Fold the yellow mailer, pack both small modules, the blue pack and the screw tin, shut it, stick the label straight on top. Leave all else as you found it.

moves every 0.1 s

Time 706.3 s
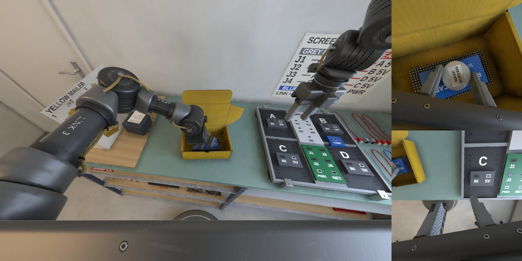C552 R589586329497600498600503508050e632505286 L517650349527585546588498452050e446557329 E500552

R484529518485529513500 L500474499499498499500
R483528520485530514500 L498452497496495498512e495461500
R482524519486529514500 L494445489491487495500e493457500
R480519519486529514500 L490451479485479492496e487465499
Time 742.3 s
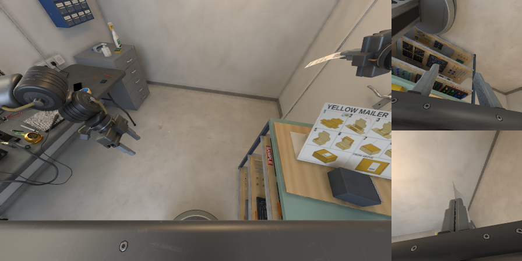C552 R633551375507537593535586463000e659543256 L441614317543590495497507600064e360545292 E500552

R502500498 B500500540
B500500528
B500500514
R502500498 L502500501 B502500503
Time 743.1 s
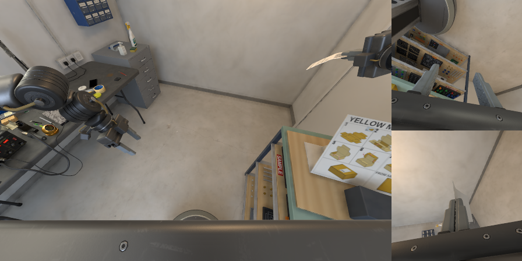C552 R634551375507536593535587464000e657544259 L441614318543590496497506600064e358545291 E500552

B539500500
B546500499
B552500499
B557500499
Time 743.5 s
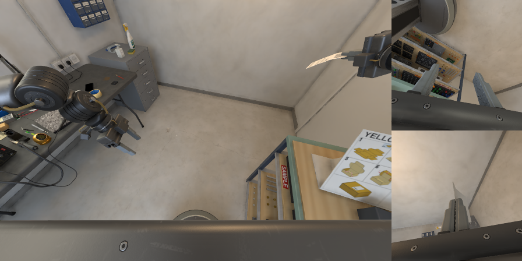C552 R634551375507536593535587464000e658544256 L441614318543590495497507600064e359545287 E500552

B563500500
B566500500
B570500500
R500501502 B571500499
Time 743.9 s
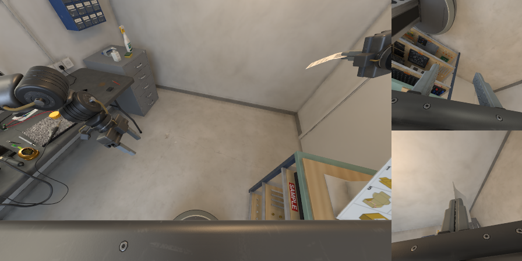C552 R634551374507537593535586464000e658544254 L441614318543590495497507600064e359545286 E500552

B573500499
B573500500
B572500500
B572500500
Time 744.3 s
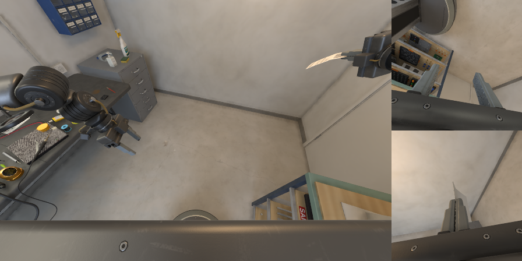C552 R634551375507537593535586463000e658544254 L441614318543590495497507600064e359545286 E500552

B569500499
B567500500
B562500500
B556500500
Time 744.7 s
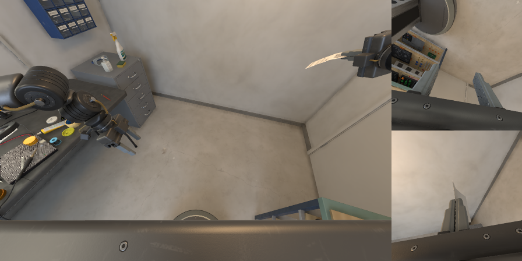C552 R634551374507537593535586463000e658544254 L441614317543590495497507600064e359545286 E500552

B551500499
B546500499
L500499498 B539500500
B531500500
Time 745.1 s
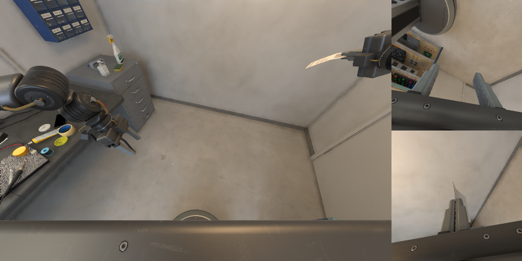C552 R634551375507537593535586463000e658544258 L441614318543590495497507600064e359545289 E500552

B523500500
B516500500
hold
B502500498
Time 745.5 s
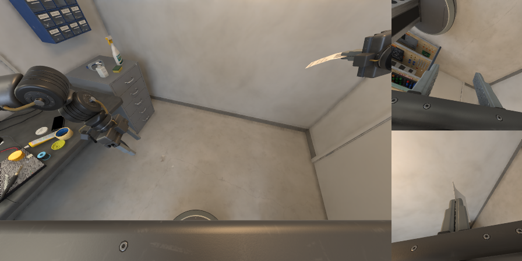C552 R634551375507537593535586463000e658544257 L441614317543590495497507600064e359545289 E500552

B500500493
B500500487
B499500480
B500500474
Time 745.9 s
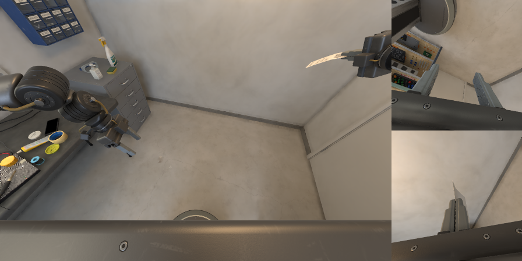C552 R634551375507537593535586463000e657544259 L441614318543590495497507600064e358545288 E500552

R502500499 L501500500 B500500468
B500500463
L501500500 B500500457
B500500452
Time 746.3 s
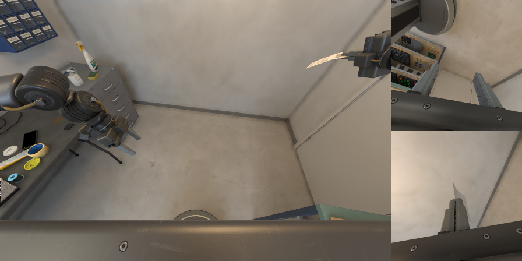C552 R634551374507537593535586464000e657544261 L441614318543590495497507600064e357545287 E500552

R500500499 B500500445
R501500499 B500500442
B500500437
B500500433
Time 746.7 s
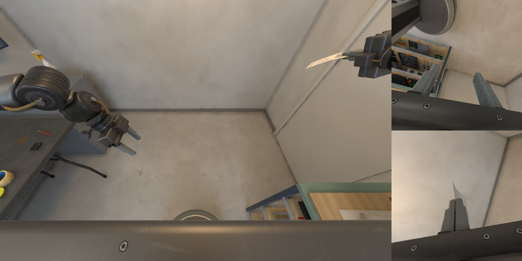C552 R634551374507537593535586463000e657544261 L441614318543590495497507600064e357545286 E500552

B500500428
R500500499 B500500424
R501500499 L501499500 B500500423
B500500419
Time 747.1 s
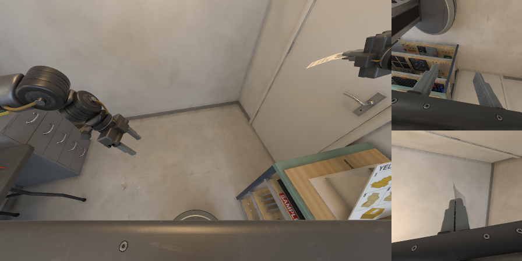C552 R634551374507537593535586463000e657544262 L441614318543590495497507600064e357545286 E500552

B500500416
B500500414
B500500415
B500500412
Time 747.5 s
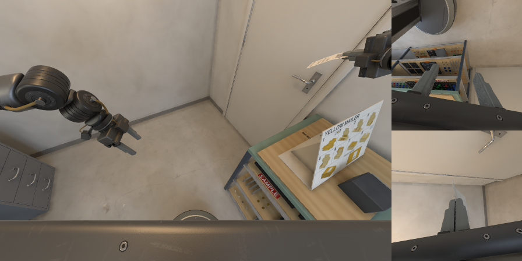C552 R634551374507537593535586464000e656544262 L441614318543590495497507600064e357545286 E500552

R500500499 B500500412
B500500411
B500500414
B500500414
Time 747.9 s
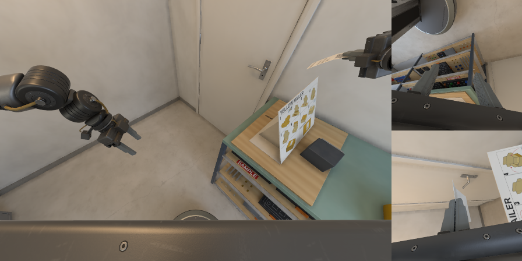C552 R634551374506537593535586464000e656544262 L441614318543590495497507600064e356545285 E500552

B500500414
B500500416
B500500419
B500500422
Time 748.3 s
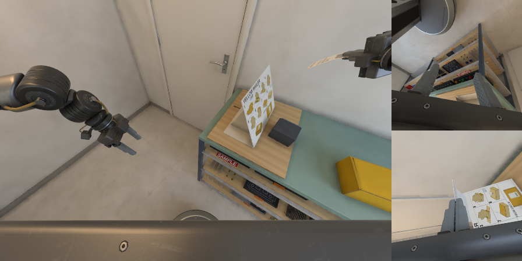C552 R634551374506537593535586464000e657544262 L441614318543590495497507600064e357545286 E500552

R499499500 B500500424
B500500428
B500500433
B500500437
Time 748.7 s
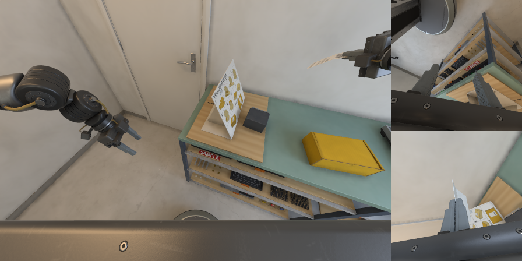C552 R634551374506537593535586464000e657544261 L441614318543590495497507600064e357545287 E500552

B500500441
R499500500 B500500446
B500500452
B500500456
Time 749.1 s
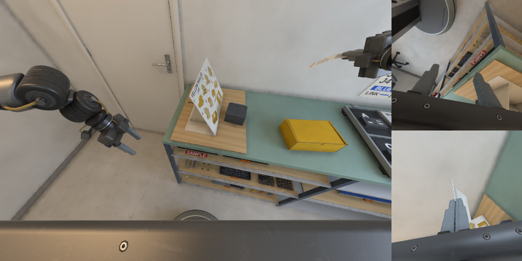C552 R634551374507537593535586464000e657544260 L441614318543590495497507600064e358545288 E500552

B500500463
R499499501 L499500499 B500500468
B500500474
B500500480
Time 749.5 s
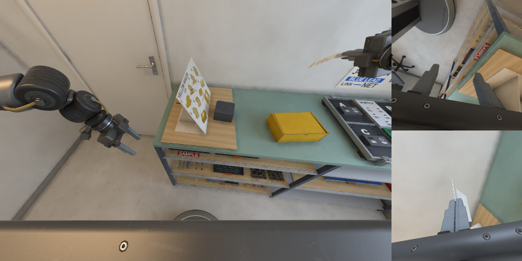C552 R634551374506537593535586464000e657544259 L441614318543590495497507600064e358545289 E500552

R499500500 L499500500 B500500486
R498500501 B500500493
hold
hold
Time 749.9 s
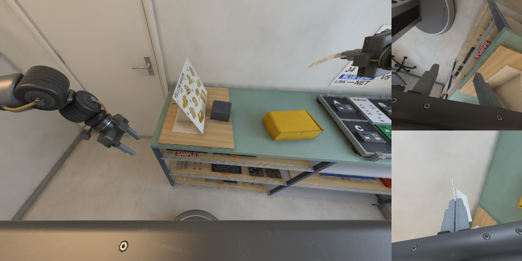C552 R634551375506536593535586464000e658544258 L441614318543590495497507600064e359545290 E500552

L499501500
hold
hold
hold
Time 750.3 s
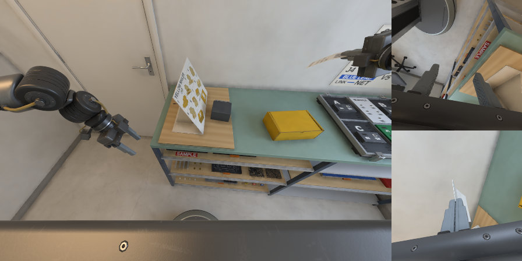C552 R634551375507537593535586464000e658544258 L441614318543590495497507600064e359545290 E500552

R506524501500508500500
R513548502500516500500
R517564502500521500500
R518564502500521500500
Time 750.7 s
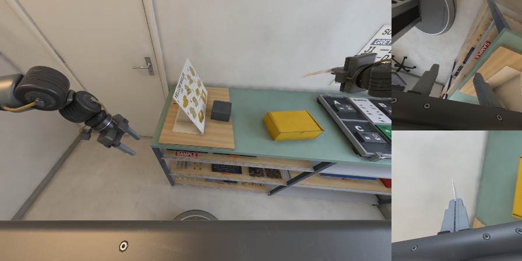C552 R639569375526536589526586457000e657547260 L441614318543590495497507600064e359545290 E500552

R517564501500521500500
R516562501500521500500e493512526
R516563500500522500500
R516563500500521500500
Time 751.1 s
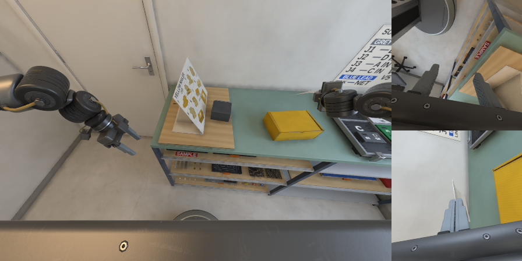C552 R645594376550537578513587451000e655552269 L441614318543590495497507600064e359545290 E500552

R514560500500519500500
R512556499500516500500
R507544499500510500500
R503533499
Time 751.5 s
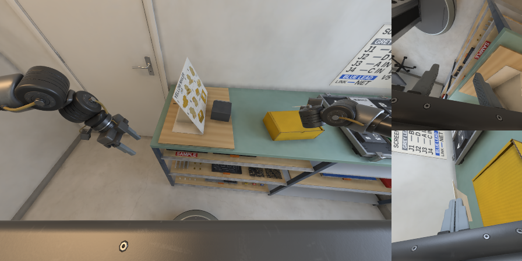C552 R649614375564536568503587450000e649561279 L441614318543590495497507600064e359545290 E500552

R501518499
R500507499
hold
hold
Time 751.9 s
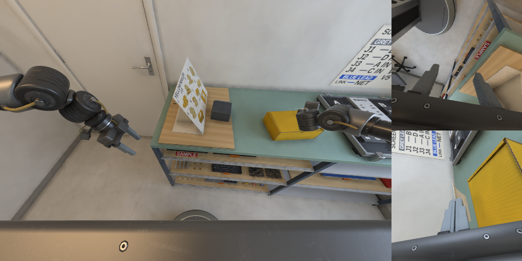C552 R649618376564536568503587450000e649562281 L441614318543590495497507600064e359545290 E500552

hold
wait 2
R501499499
hold
hold
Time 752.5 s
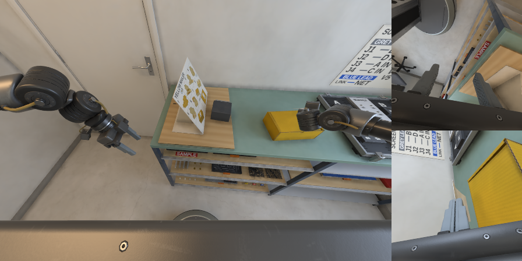C552 R650617375564537568503587450000e649562280 L441614318543590495497507600064e359545290 E500552

hold
R501510500e498497505
R502519500
R501521500
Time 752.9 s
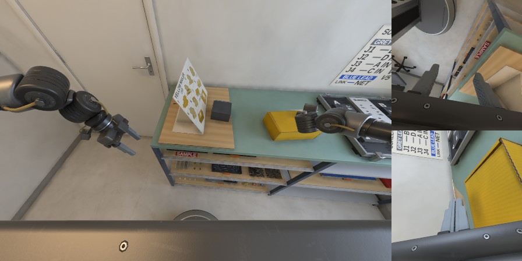C552 R650622375564536568503587450000e648561282 L441614318543590495497507600064e359545290 E500552

R500517499
R500514495
R500512491
R500511490
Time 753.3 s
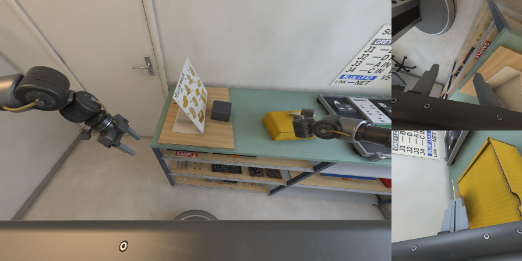C552 R650627374564536568504587450000e647562283 L441614318543590495497507600064e359545290 E500552

R501513491
R501518491
R501521491
R500520493
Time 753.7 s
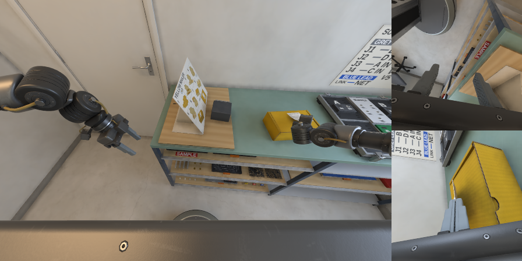C552 R651635370564536568504587450000e647563283 L441614318543590495497507600064e359545290 E500552

R500515496
R499510498
R500506498
hold
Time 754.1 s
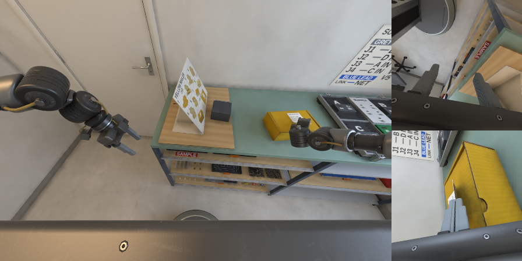C552 R651639369564536568504587450000e646565285 L441614318543590495497507600064e359545290 E500552

R500502499
hold
hold
hold
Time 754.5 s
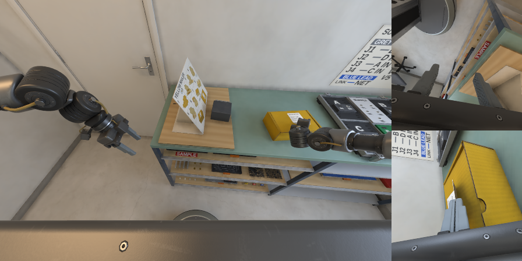C552 R651639369564536568504587450000e646565285 L441614318543590495497507600064e359545290 E500552

R500497500500501501510
R500495500500501501516
R500495500
R500496499
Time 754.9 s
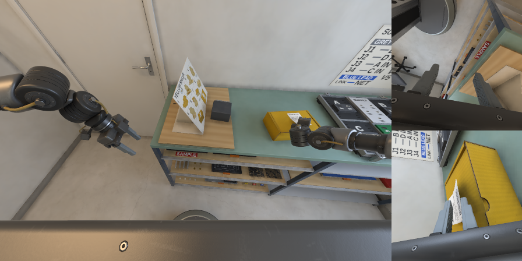C552 R650637369564537567502587450016e646565284 L441614318543590495497507600064e359545290 E500552

R500497496
R501497492499500500500
R501497486493499501500
R503495483485497502494
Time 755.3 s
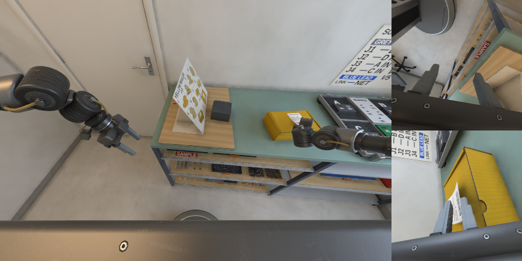C552 R651637366564539566502585447016e648564281 L441614318543590495497507600064e359545290 E500552

R505494490480496502500
R506494500477496503500
R505495507475496503500
R505495510470496504500
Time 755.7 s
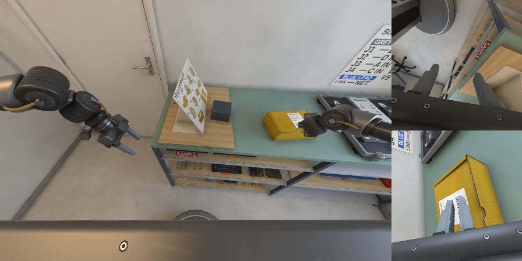C552 R653634365558559555503566425010e649564279 L441614318543590495497507600064e358545290 E500552

R504498512470496504490
R503503513474497504500
R502510513482498503500
R501512512490499501500
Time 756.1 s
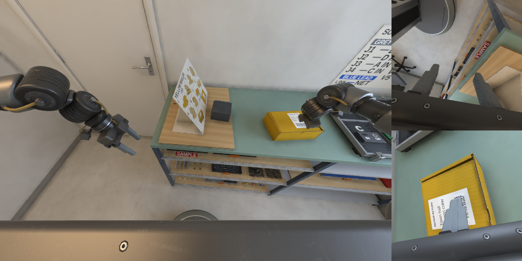C552 R654636369553578534505537407000e641562292 L441614318543590495497507600064e359545290 E500552

R500513508
R499515504
R499514501
R500508500
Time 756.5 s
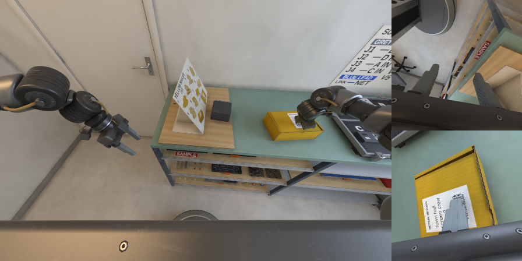C552 R654641372553579532505534406000e638565296 L441614318543590495497507600064e359545290 E500552

R500500500
R500493501
R500489508
R499491524
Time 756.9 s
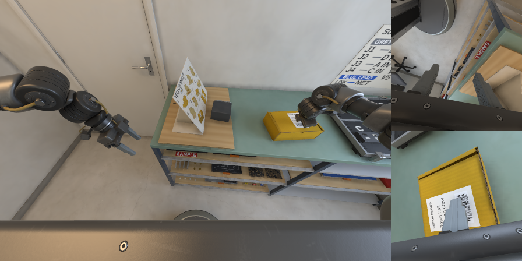C552 R654639372553579532505534406000e638564296 L441614318543590495497507600064e358545290 E500552

R498499531
R497508523
R499512509
hold
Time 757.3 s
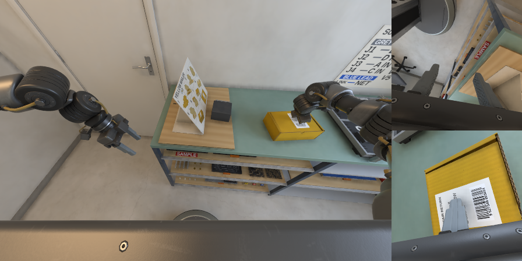C552 R653641381553579531505534406000e632566302 L441614318543590495497507600064e359545289 E500552

R501500499
R501494500
R501490508
R499492526
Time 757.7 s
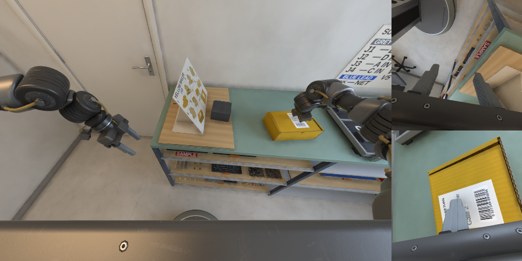C552 R653639383552579532505534406000e631565303 L441614318543590495497507600064e358545290 E500552

R497499534
R497508524
R499511508
R501509500
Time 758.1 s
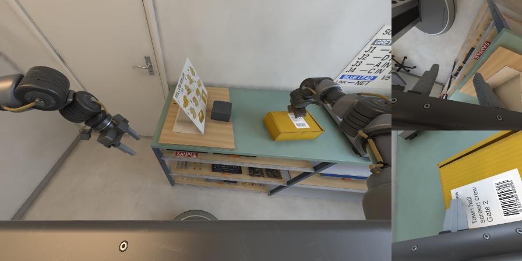C552 R653641391553579532505534406000e623567310 L441614318543590495497507600064e359545290 E500552

R501501499
R501495500
R501491501
R500492502
